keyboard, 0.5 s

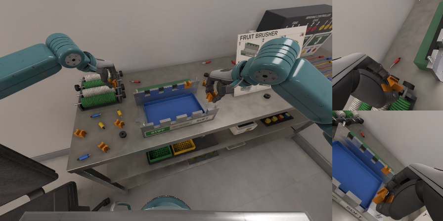R 171 337 334, 0 100 0, -29 0 96, 16, tips 15 30 124, 21 61 125, 4 61 126. L -241 369 446, -1 100 0, -21 0 -98, 16, tips 16 -32 124, 20 -64 125, 4 -63 125. Base. Head 0 52. Camera 1359, 0 78 62, 100 0 0

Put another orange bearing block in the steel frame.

R> x15 L> d128 f9 w6 q22 j1 x15
